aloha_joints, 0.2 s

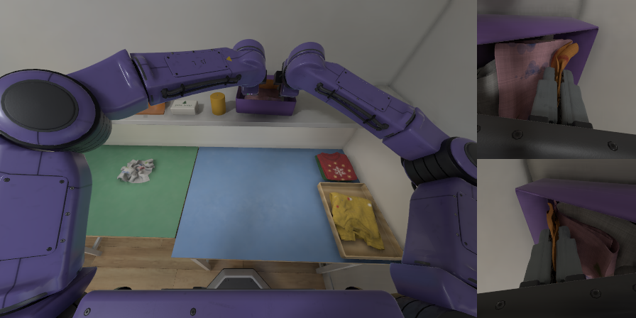R joints 101 37 100 91 -99 -89 -4, 685 -153 478, 82 -1 -58, -57 8 -81, 8. L joints 128 3 61 69 -77 -59 -6, 690 -49 481, 80 -13 -58, 58 -2 81, 8. Torso joints 789. Base. Head 0 50. Camera 127 0 741, 64 0 -77, 0 -100 0
[2.240, 0.052, 1.073, 1.202, -1.344, -1.022, -0.099, 0.08, 1.766, 0.651, 1.748, 1.589, -1.734, -1.555, -0.062, 0.09, 0.789, 0.000, 0.000, 0.000, 0.000, 0.873]

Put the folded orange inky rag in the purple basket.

[2.240, 0.054, 1.076, 1.205, -1.337, -1.029, -0.100, 0.07, 1.768, 0.653, 1.747, 1.593, -1.723, -1.562, -0.059, 0.09, 0.789, 0.000, 0.000, 0.000, 0.000, 0.873]
